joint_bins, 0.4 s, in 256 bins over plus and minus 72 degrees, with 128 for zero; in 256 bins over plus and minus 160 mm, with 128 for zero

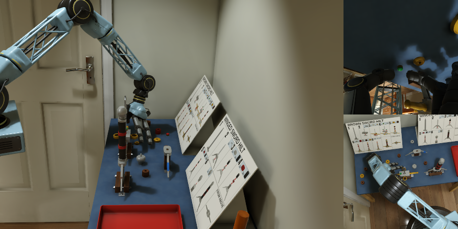R joints -28 53 -18 92 9 62 79, 649 140 24, -39 -21 -90, 34 -94 7, 26, tips 0 -26 158, 30 124 157, 0 23 160, -30 125 157. Torso joints 448. Camera 113 -1361 791, 42 82 -37, 90 -44 4

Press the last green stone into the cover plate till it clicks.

128 129 128 130 128 125 128 44 128 128 128 128 128 128 128 128 128 128 128 128 128
